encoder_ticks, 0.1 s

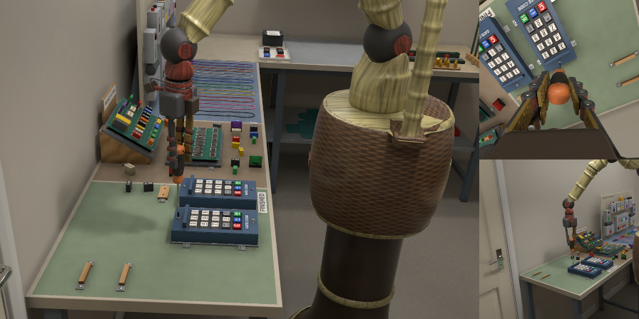R joints -32 24 26 90 -3 40 -126, 538 308 219, 1 -3 -100, 34 94 -2, 31. Torso joints 384. Base. Camera 284 1449 797, 8 -89 -44, -99 -11 5
1684,2324,2342,3070,2019,2502,610,31,384,0,0,2048

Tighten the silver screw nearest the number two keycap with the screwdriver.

1683,2326,2345,3071,2015,2497,624,22,384,0,0,2048
